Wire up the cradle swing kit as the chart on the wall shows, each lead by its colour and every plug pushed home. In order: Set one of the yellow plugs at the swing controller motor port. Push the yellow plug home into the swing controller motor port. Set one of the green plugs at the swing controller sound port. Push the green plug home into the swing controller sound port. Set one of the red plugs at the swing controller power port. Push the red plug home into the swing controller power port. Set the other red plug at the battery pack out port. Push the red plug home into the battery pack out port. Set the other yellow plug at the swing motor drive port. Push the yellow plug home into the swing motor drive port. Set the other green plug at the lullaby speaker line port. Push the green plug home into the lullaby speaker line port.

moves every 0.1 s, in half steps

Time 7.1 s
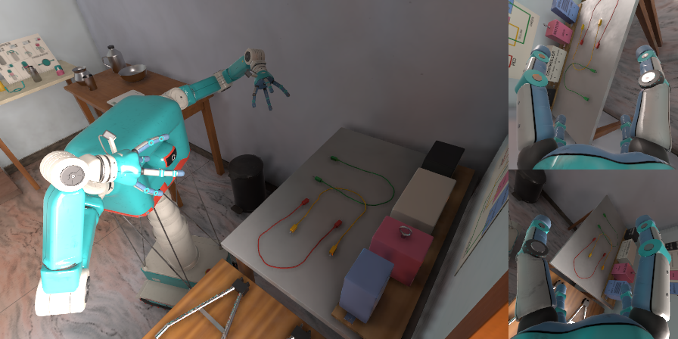C541 R428611388556553563579489439126t500427623i572500623m500572623r428500623e377646327 L502642520526556421404510475126t500573623i573500623m500427623r427500623e442652601

R497498501 L497498501t500499500i498500500m500502500r502500500
Lt500495500i494500501m500506501r506500501
Lt500487503i478500505m500522505r522500505
R500496500 L500496500t500485503i478500504m500522504r522500504
Lt500486502i478500503m500522503r522500503
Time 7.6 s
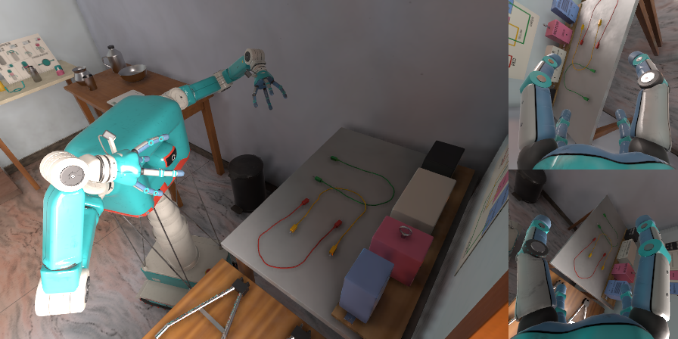C541 R428611388556553563579489439126t500427623i572500623m500572623r428500623e377646327 L502642520526556421404510475104t500561626i556500627m500444627r444500627e442652601

Lt500489500i483500500m500522500r517500500
Lt500490500i487500499m500522499r513500499
Lt500490498i490500498m500521497r510500498
Lt500490497i492500497m500521495r508500497
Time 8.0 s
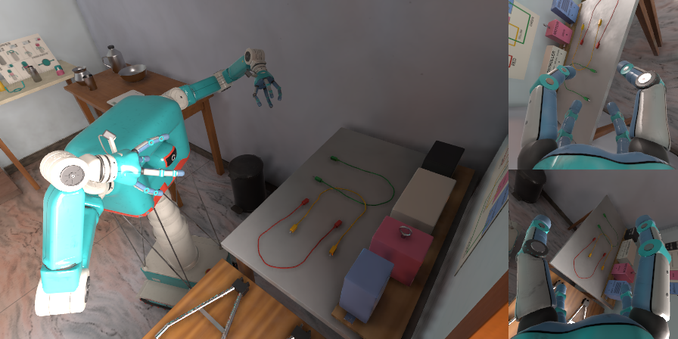C541 R428611388556553563579489439126t500427623i572500623m500572623r428500623e377646327 L502642520526556421404510475064t500547626i538500627m500470627r462500627e442651601

Li493500497m500520493r507500497
Li494500498m500519492r506500498
Lm500518491
Lm500517489
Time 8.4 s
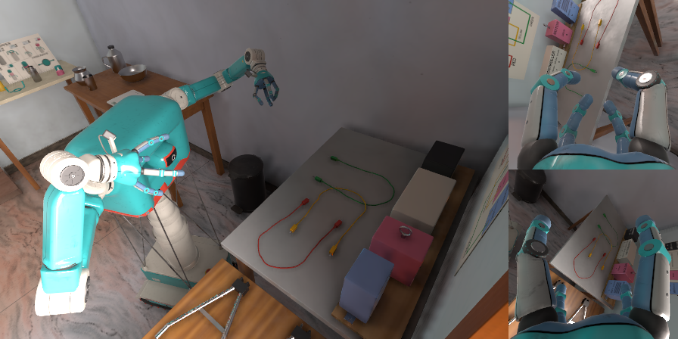C541 R428611388556553563579489439126t500427623i572500623m500572623r428500623e377646327 L502642520526556421404510475034t500540623i530500624m500493618r470500624e442651601

Lm500516487
Lm500515486
Lm500513485
L497496501m500511485
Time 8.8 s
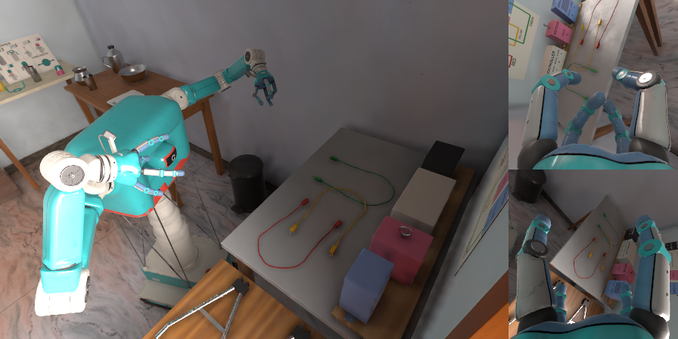C541 R428611388556553563579489439126t500427623i572500623m500572623r428500623e377646327 L502642520526556421404510475015t500540623i530500624m500512602r470500624e442651601

Lm500507488
L497496501m500503490
Lm500501492
Lm500500493
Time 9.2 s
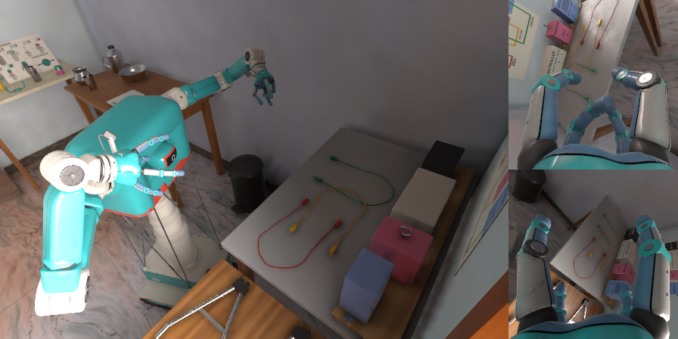C541 R428611388556553563579489439126t500427623i572500623m500572623r428500623e377646327 L501642520526556421404510475008t500540623i530500624m500518588r470500624e442651601

L499496502m500500493
R497488501e500492500 L497486501m500499493e500492500
R497472501e499478502 L497472501e501480498
R497458501e499462502 L497458501e499466497
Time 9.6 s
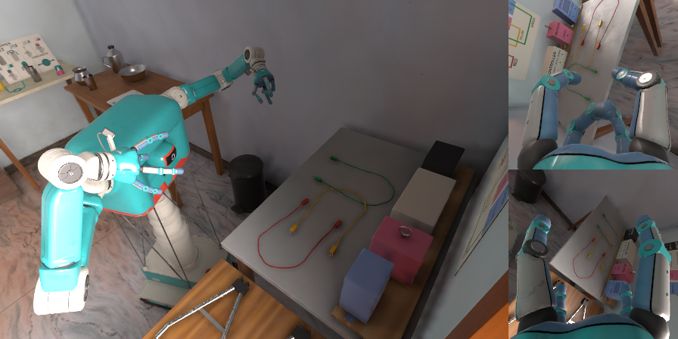C541 R428608388556553563579489439126t500427623i572500623m500572623r428500623e377643327 L501639520526556421404510475009t500540623i530500624m500517580r470500624e442649601

R496448502e499454502 L497448501e502458497
R497450501e499456502 L498450499e502458497
R500454500e499458502 L500452500e501460498
R500460500e499464502 L500460500e498464499
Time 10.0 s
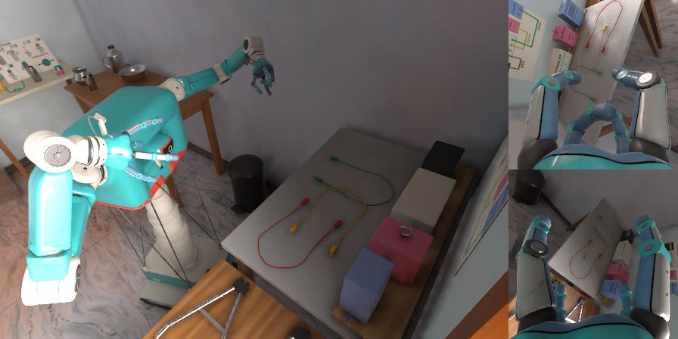C541 R428598388556553563579489439126t500427623i572500623m500572623r428500623e377633327 L501628520526556421404510475009t500540623i530500624m500517579r470500624e442640600

R497458501e497462501 L500460500e498464499
R497458501e497462501 L500460500e498464499
R500460500e499464502 L497460501e498464499
R500460500e499462502 L497458501e498462499
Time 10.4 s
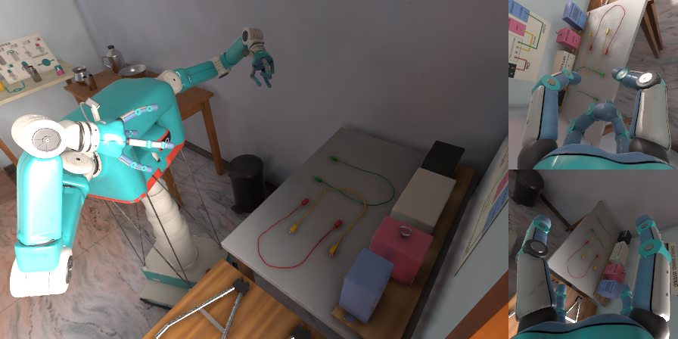C541 R428590388556553563579489439126t500427623i572500623m500572623r428500623e376625328 L501620520526556421404510475009t500540623i530500624m500517579r470500624e442632600

R500460500e497462501 L500458500e498460499
R499468502e495470501 L500468500e496466500
R499484502 L500484500e493482503
Le496496502
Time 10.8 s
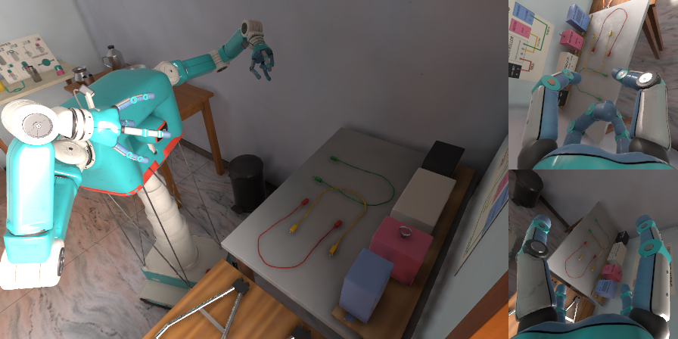C541 R428584388556553563579489439126t500427623i572500623m500572623r428500623e376618328 L501614520526556421404510475009t500540623i530500624m500517579r470500624e442625600

hold
hold
L497494501
hold
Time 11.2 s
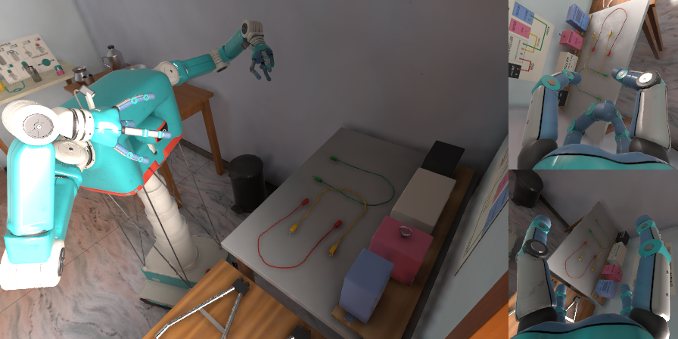C541 R428584388556553563579489439126t500427623i572500623m500572623r428500623e376618328 L502614520526556421404510475009t500540623i530500624m500517579r470500624e442625600

R498496499 B501500504
B505500514
B509500529
R502498501 L501498503 B513501543
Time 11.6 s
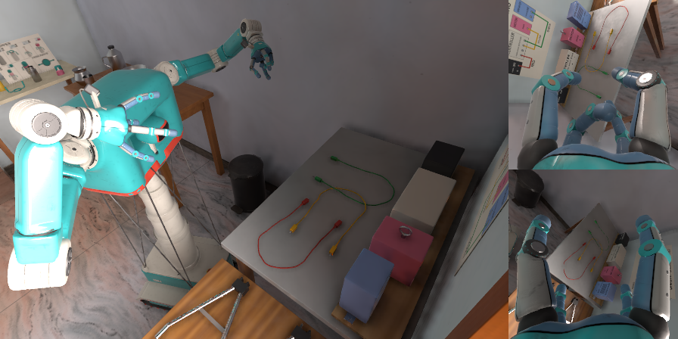C541 R433584389554553565581489442126t500427623i572500623m500572623r428500623e383618327 L501614524529556422405510472009t500540623i530500624m500517579r470500624e439625601

R503498502 B516502554
L501498503 B519503562
L499498502 B522505566
B524507566
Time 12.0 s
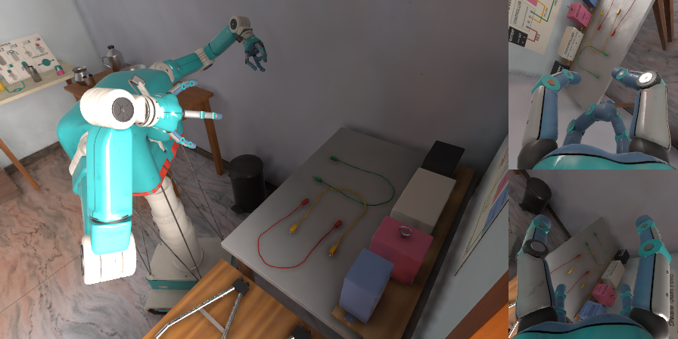C541 R456584402540553575591489460126t500427623i572500623m500572623r428500623e420618331 L496614547544556430412510453009t500540623i530500624m500517579r470500624e419625610

R501498503 B524509561
B524511554
B523512549
B521514543
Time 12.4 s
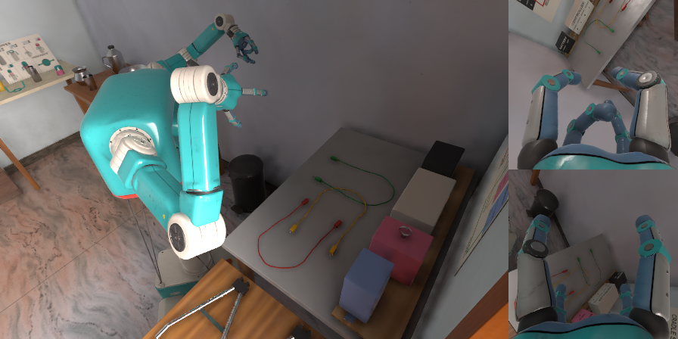C541 R480584420522553582598489481126t500427623i572500623m500572623r428500623e461618343 L486614571559556441425510435009t500540623i530500624m500517579r470500624e397625615

B518516536
B516518526
B512519514
L501498498 B507520501
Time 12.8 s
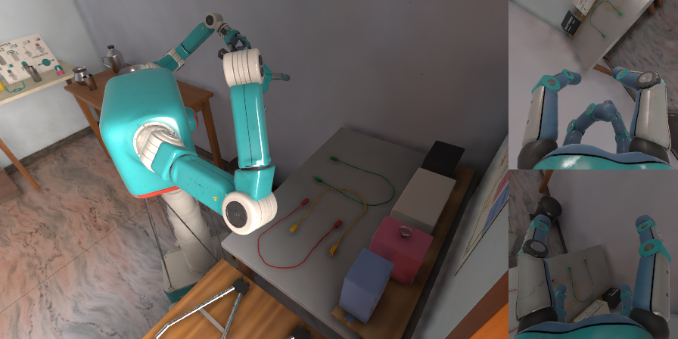C541 R494584435510553584599489495126t500427623i572500623m500572623r428500623e485618355 L479614585566556450435510425009t500540623i530500624m500517579r470500624e384625616

L499496497
R491496495 B500521485
R493496496 B500521483
B501520478
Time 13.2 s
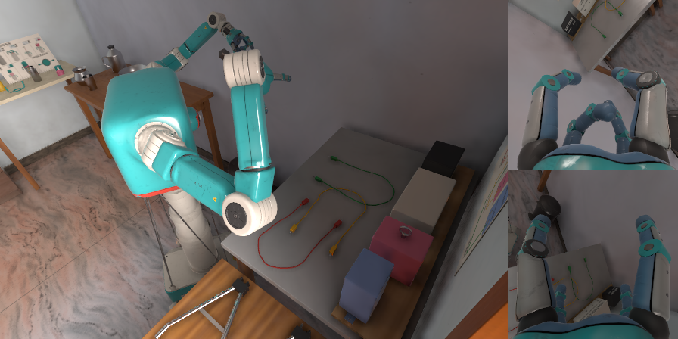C541 R494584433512553584599489493126t500427623i572500623m500572623r428500623e483618353 L483614583565556448433510426009t500540623i530500624m500517579r470500624e389625617

L501498498 B503520468
B504519459
B505518446
R499498497 L501498498 B506516439
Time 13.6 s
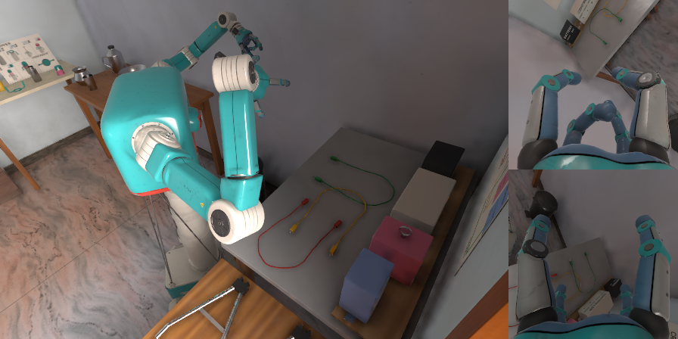C541 R492584426519553582598489484126t500427623i572500623m500572623r428500623e475618348 L494614577560556443427510432009t500540623i530500624m500517579r470500624e403625618

R499498497 B508515433
B509514426
B510512417
L499498497 B511510412
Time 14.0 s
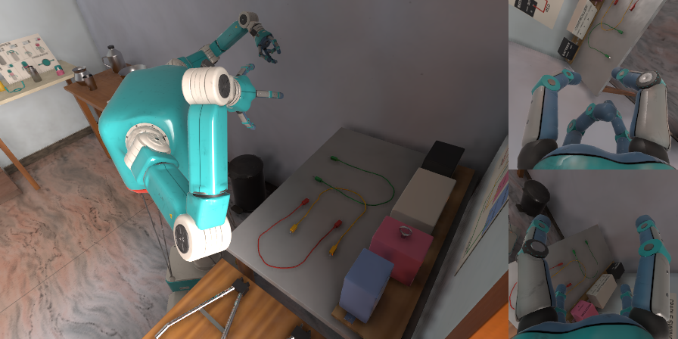C541 R486584412533553578594489468126t500427623i572500623m500572623r428500623e456618338 L514614561550556434417510446009t500540623i530500624m500517579r470500624e432625617

B512507410
B513505406
R498498499 L500498500 B515502404
B516500404
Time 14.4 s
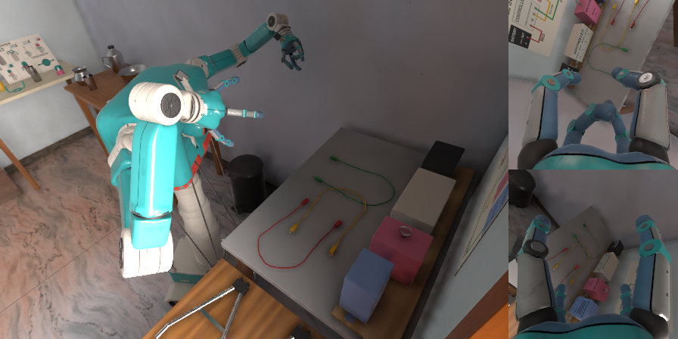C541 R475584396550553568584489447126t500427623i572500623m500572623r428500623e428618331 L536614533533556424406510467009t500540623i530500624m500517579r470500624e470625607

B516497405
B516495408
B517492413
L498498499 B517489421
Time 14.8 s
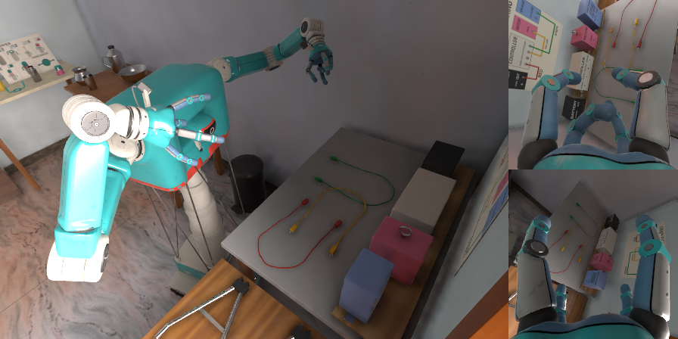C541 R457584380567553551566488426126t500427623i572500623m500572623r428500623e394618330 L554614495511556418401510494009t500540623i530500624m500517579r470500624e511625584

B516488430
R500498500 B515485440
B513483449
B511481453
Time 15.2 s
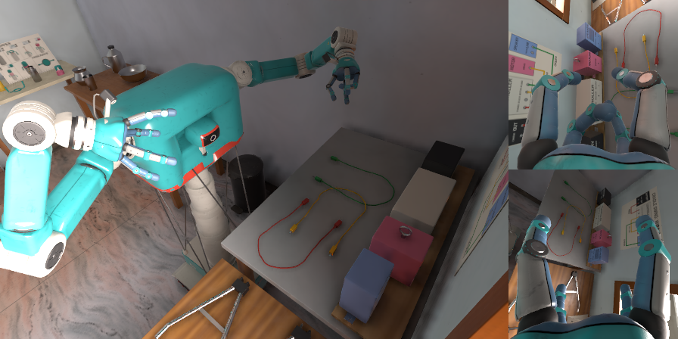C541 R440584369578553533546489412126t500427623i572500623m500572623r428500623e367619337 L562614457490556418402510518009t500540623i530500624m500517579r470500624e542625555

L499496502 B510479457
B509477463
B508475470
B507473475
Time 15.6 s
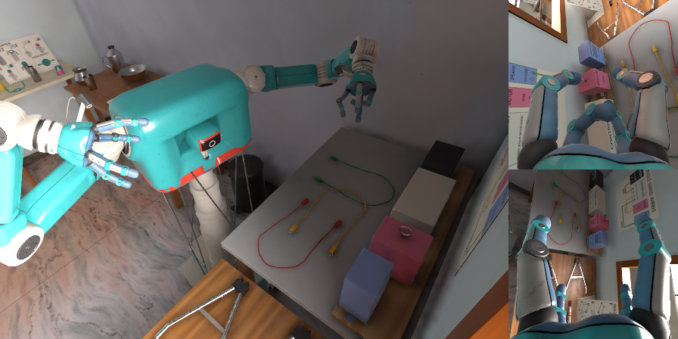C541 R427584365582553520530489405126t500427623i572500623m500572623r428500623e350619345 L563614431476556421407510535009t500540623i530500624m500517579r470500624e559625531

R500496500 L499498502 B507472481
B506471482
L498498503 B506470487
B506470488
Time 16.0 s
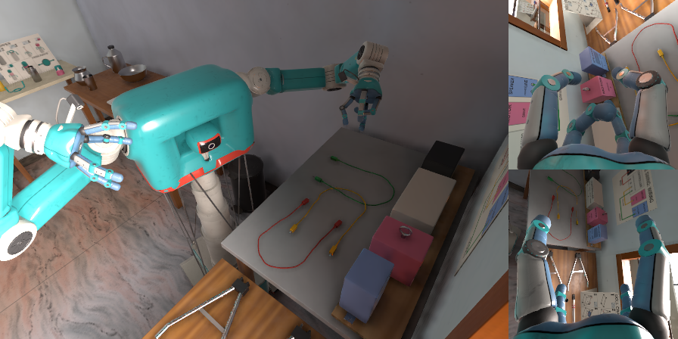C541 R423584363583553515524489404126t500427623i572500623m500572623r428500623e344618349 L562614421471556422409510540009t500540623i530500624m500517579r470500624e564625521

B505469493
hold
R500498504
hold
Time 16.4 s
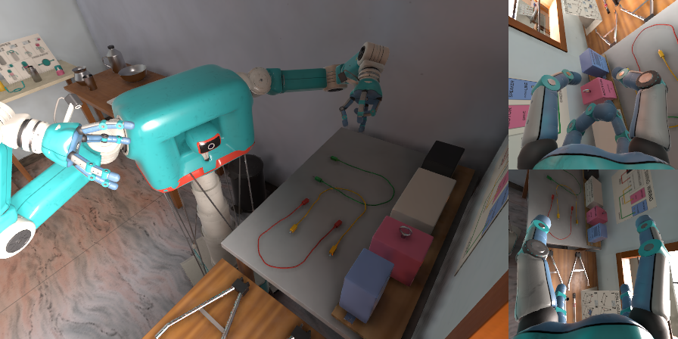C541 R422584364583553514523489403126t500427623i572500623m500572623r428500623e343618349 L561614421471556422409510541009t500540623i530500624m500517579r470500624e565625520

R500498500
hold
hold
hold
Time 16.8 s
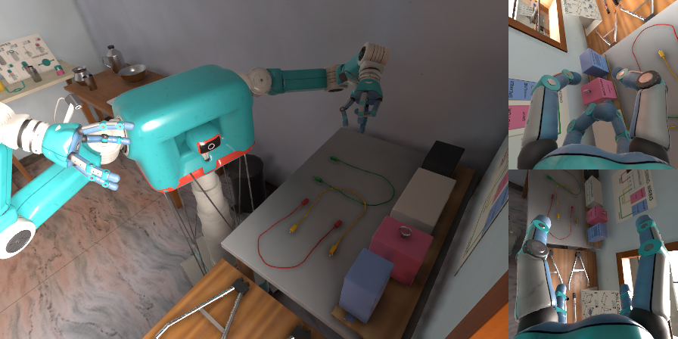C541 R422584364583553514523489403126t500427623i572500623m500572623r428500623e343618350 L561614420471556423409510541009t500540623i530500624m500517579r470500624e565625520

hold
hold
Lt500495500i495500499r505500499 B500500500
Lt500482501i492500499r508500499
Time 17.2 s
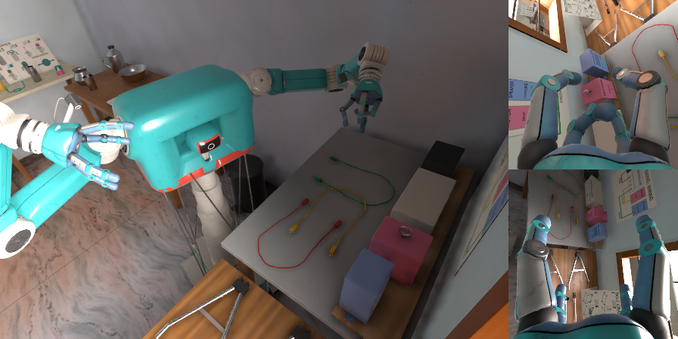C541 R421584364583554513523489403126t500427623i572500623m500572623r428500623e342618351 L561614419470556423410510542008t500539623i529500624m500517579r471500624e565625519

Lt500482502
R505498499500498500500 L503498507500498500500t500473492
R510500495 L506500506t500468481i498500500r502500500
L499496506t500470479
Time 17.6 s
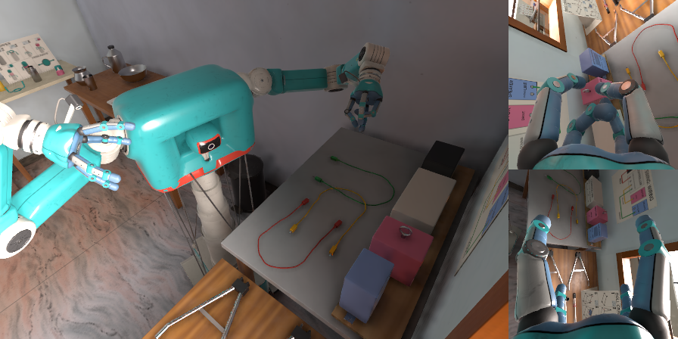C541 R423584363583554514524489404126t500427623i572500623m500572623r428500623e343618350 L562614421471556422409510541000t500506616i522500623m500517579r478500623e565625521

R493494508 L493494503t500477480
R493496503 L498498496t500482482
R497498501500502500500 L501500494500502500500t500483481
R497498501 L499498497
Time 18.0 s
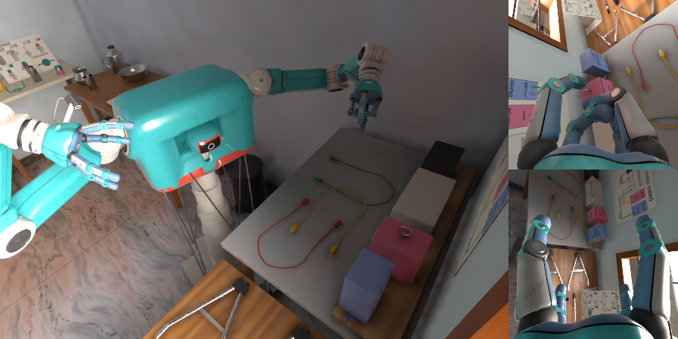C541 R422584363583553514523489403126t500427623i572500623m500572623r428500623e343618350 L562614420471556422409510541000t500491606i522500623m500515578r478500623e565625520

hold
hold
Lt500486481
L499504497501498503500t500487481
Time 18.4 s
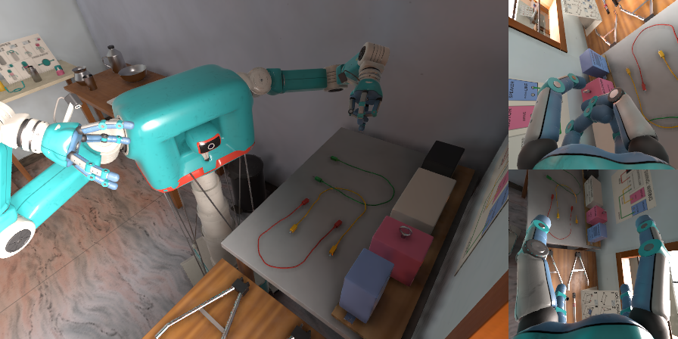C541 R422584364584553514523489403126t500427623i572500623m500572623r428500623e343618350 L561614420471556423410510542000t500488604i522500623m500514579r478500623e565625520

R499498502 L498518496505494508500t500488480
L495538492512488514500t500489482
L492558486517482522500e498520492
L490578482523478528500e496534491
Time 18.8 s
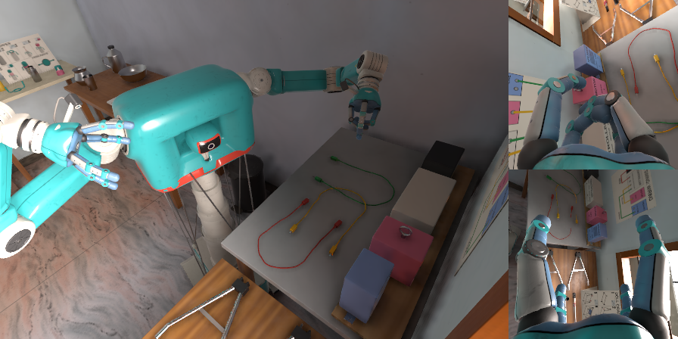C541 R422584364584553514523488403126t500427623i572500623m500572623r428500623e343618350 L561622418471559425406497534000t500486599i522500623m500514579r478500623e565627519

L484596481526472534500e494538491
L473608483528468538500e490542497
L463618487532466540500e488546497
L455622489533464541500e486550496
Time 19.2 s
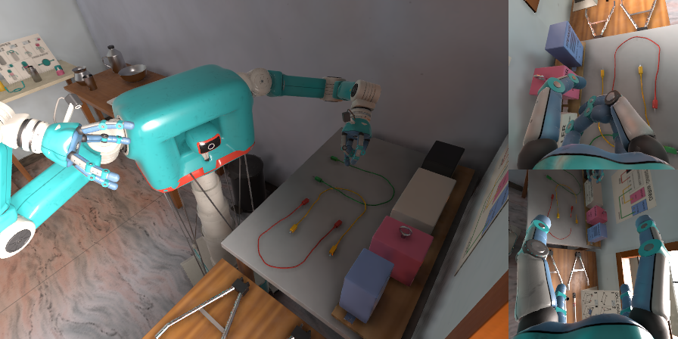C541 R422584364583553514523489403126t500427623i572500623m500572623r428500623e343618350 L555646414470566431406466508000t500486600i522500623m500514578r478500623e563636518

L448622494532462543500e483550497
L437618499532462543500e481550500
L431612505532462540500
L427600509529464536500
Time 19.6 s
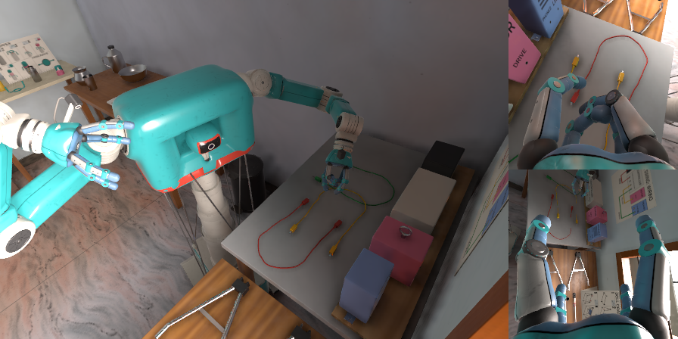C541 R422584364583553514523489403126t500427623i572500623m500572623r428500623e343618350 L542672414467572439424441472000t500486600i522500623m500514578r478500623e559647517

L427586512526468534500
L432572512524472531500e478536501
L439558512519476526500e483528501
L449544511515482521500e485522502
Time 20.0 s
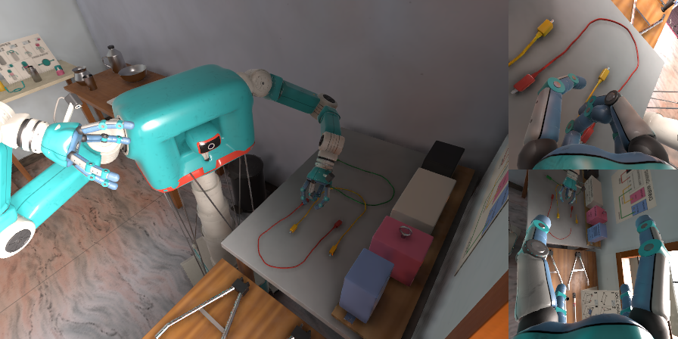C541 R422584364583553514523488403126t500427623i572500623m500572623r428500623e343618350 L528689416463574444447433447000t500486600i522500623m500514578r478500623e554655518

L462530509511488516500e487518502
L477514507506492509500e493510500
L490506505502496504500
hold
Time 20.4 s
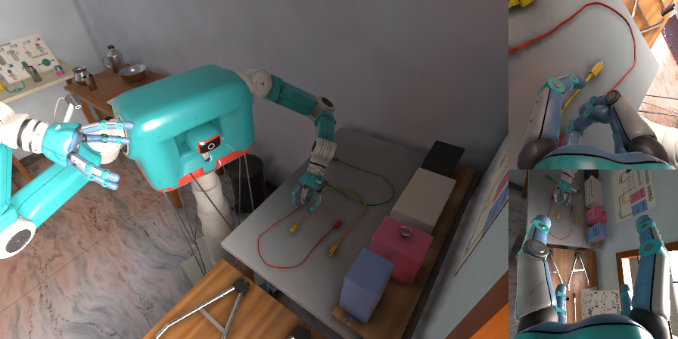C541 R422584364584553514523489403126t500427623i572500623m500572623r428500623e343618350 L522694418460574445457432440000t500486600i522500623m500515578r478500623e552658518

L500498500500500500500
hold
hold
L495504492500502500500
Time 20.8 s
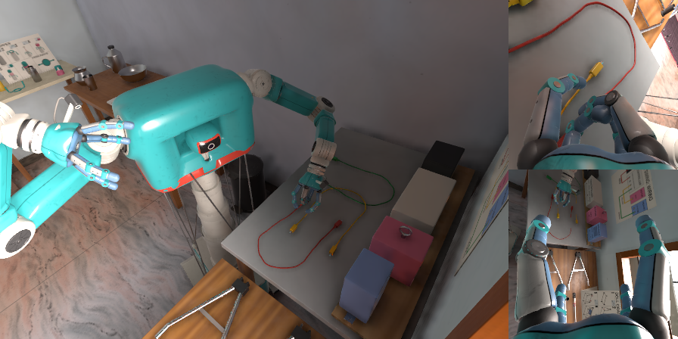C541 R422584364583553514523489403126t500427623i572500623m500572623r428500623e343618350 L522694418460574445457432440000t500486599i522500623m500514578r478500623e552658518

L489514484
L481526474500504500500
L475534468500506500500
L476532469500506500500
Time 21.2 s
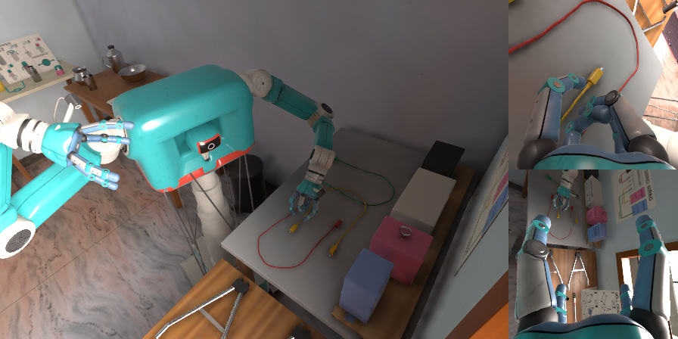C541 R422584364583553514523489403126t500427623i572500623m500572623r428500623e343618350 L518700412459574447455432442000t500485600i522500623m500514578r478500623e550662512

L480528476500506500500
L484522483500506500500
L488516488
L492508493
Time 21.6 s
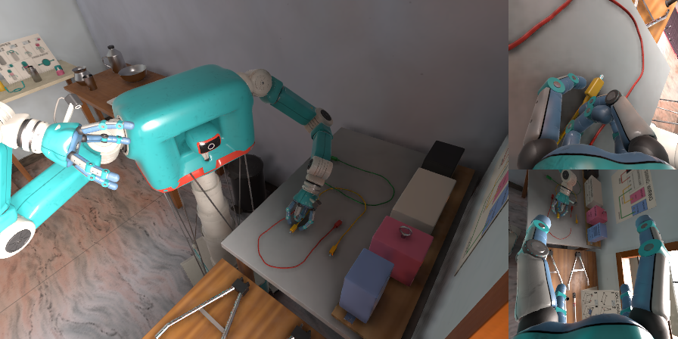C541 R422584364583553514523489403126t500427623i572500623m500572623r428500623e343618350 L515705408456574449453432443000t500486600i522500623m500515578r478500623e548666507

hold
hold
L500496500498502499500
L502494501
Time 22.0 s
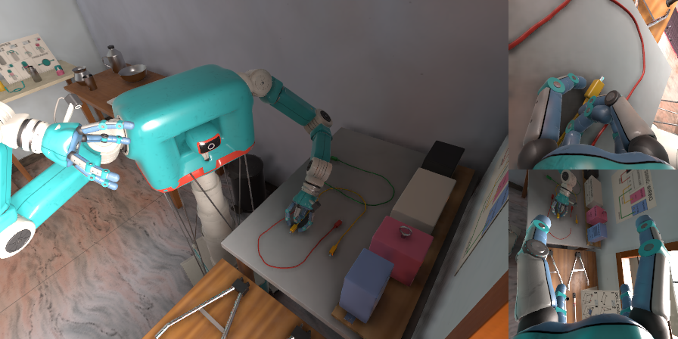C541 R422584364583553514523489403126t500427623i572500623m500572623r428500623e343618350 L514706408456574448452432444000t500485599i522500623m500514578r478500623e548666507

hold
hold
R499498502
hold
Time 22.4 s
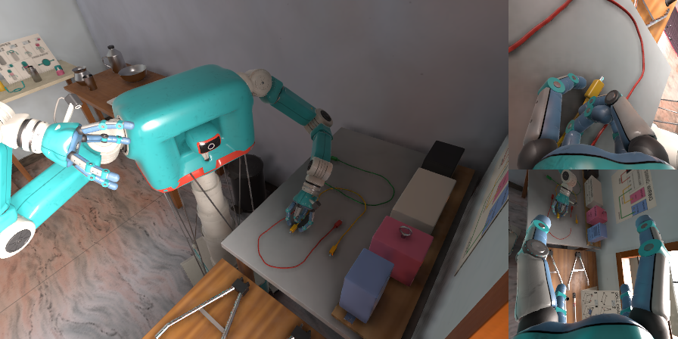C541 R422584364583553514523489403126t500427623i572500623m500572623r428500623e343618350 L515705408456574448452432444000t500486600i522500623m500515578r478500623e548666507

Li491500500r509500500
Li485500495r515500495
Li483500493r517500493
Li483500491r517500491
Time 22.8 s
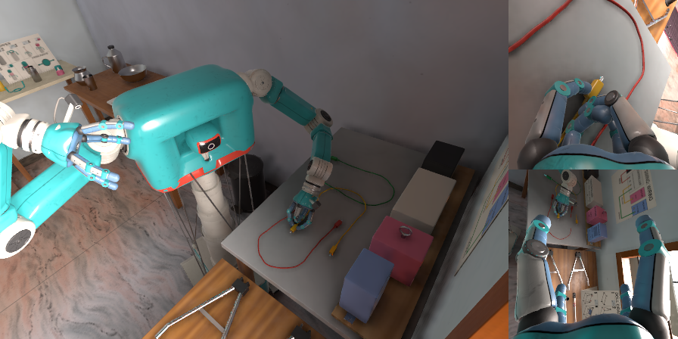C541 R422584364583553514523489403126t500427623i572500623m500572623r428500623e343618350 L515705408456574448452432444000t500485599i512500621m500515578r488500621e548666507

Li483500490r517500490
Li483500489r517500489
hold
hold
